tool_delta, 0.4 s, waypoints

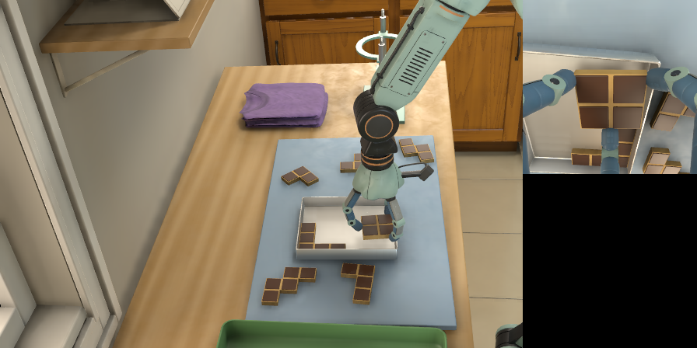R 126 938 1075, 1 100 0, -53 1 -85, 68, tips 0 -42 147, 38 22 146, -35 21 146. Base. Camera 1868, -7 59 80, 99 12 0

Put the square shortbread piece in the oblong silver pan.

R483487507500499509485t500510498i490490498m508494498 B500500500
